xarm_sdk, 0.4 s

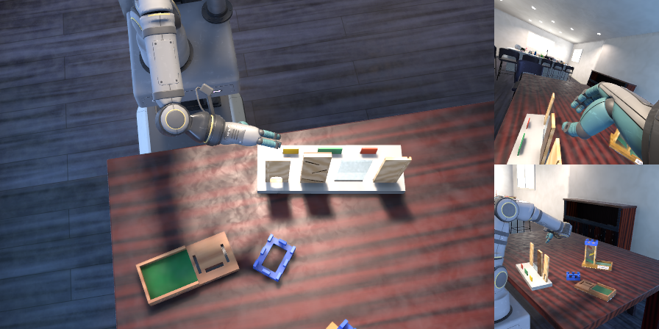R 452 219 300, -18 61 -77, 62 68 39, 29, tips 13 18 104, 18 60 105, 3 61 105. Base. Camera 975 129 1398, -39 3 -92, 15 99 -3
arm.set_servo_cartesian([452.3, 218.9, 299.5, 153.2, -30.1, 152.1])
arm.set_gripper_position(311)
arm.move_thumb(12.9, 18.5, 103.9)
arm.move_index(17.8, 60.3, 105.4)
arm.move_middle(3.5, 60.8, 104.9)
base.move(0.0, 0.0, 0.0)

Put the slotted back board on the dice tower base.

arm.set_servo_cartesian([456.3, 226.3, 293.7, 148.6, -18.2, 171.2])
arm.set_gripper_position(327)
arm.move_thumb(12.9, 17.2, 104.0)
arm.move_index(17.7, 61.2, 105.4)
arm.move_middle(3.5, 61.1, 105.0)
base.move(0.1, 0.1, 0.0)
